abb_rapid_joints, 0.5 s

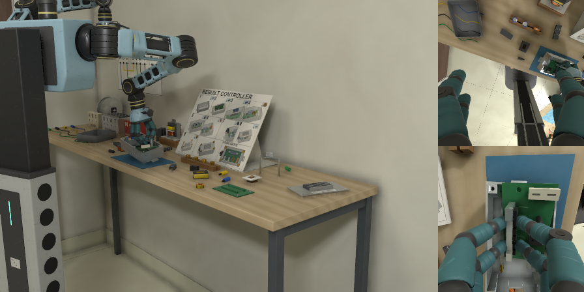R joints 85 33 -116 114 67 -75 -73, 381 -126 78, 9 -15 -98, -94 31 -13, 7, tips 19 -11 131, 19 13 131, -19 12 131, -19 -11 131. L joints 123 35 -102 91 -63 97 -35, 474 141 416, 0 0 -100, 0 -100 0, 112, tips 19 66 131, 19 -66 131, -19 -66 131, -19 66 131. Torso joints 813. Base. Camera -1101 -1337 461, 84 50 -21, 51 -86 -1
T_ROB_R: MoveAbsJ [84.9,32.9,-116.0,114.2,67.2,-74.6,-73.5], vmax, fine, tool0;
T_ROB_R: g_MoveTo 7.3;
T_ROB_R: Set_thumb [18.6,-10.5,130.9];
T_ROB_R: Set_index [18.6,13.0,130.8];
T_ROB_R: Set_middle [-18.6,12.4,130.8];
T_ROB_R: Set_ring [-18.6,-11.5,131.1];
T_ROB_L: MoveAbsJ [123.0,34.9,-102.1,90.6,-63.2,97.1,-35.4], vmax, fine, tool0;
T_ROB_L: g_MoveTo 111.7;
T_ROB_L: Set_thumb [18.6,66.1,131.0];
T_ROB_L: Set_index [18.6,-66.1,131.0];
T_ROB_L: Set_middle [-18.6,-66.1,131.0];
T_ROB_L: Set_ring [-18.6,66.1,131.0];
Set_torso [813.0];
Set_base [0.0,0.0,0.0];

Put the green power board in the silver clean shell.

T_ROB_R: MoveAbsJ [85.2,37.9,-116.9,120.9,57.9,-70.9,-68.2], vmax, fine, tool0;
T_ROB_R: g_MoveTo 0.0;
T_ROB_R: Set_thumb [18.6,-0.1,126.6];
T_ROB_R: Set_index [18.6,-3.4,124.0];
T_ROB_R: Set_middle [-18.6,-2.9,124.1];
T_ROB_R: Set_ring [-18.6,3.9,124.1];
Set_base [0.0,-0.1,0.0];
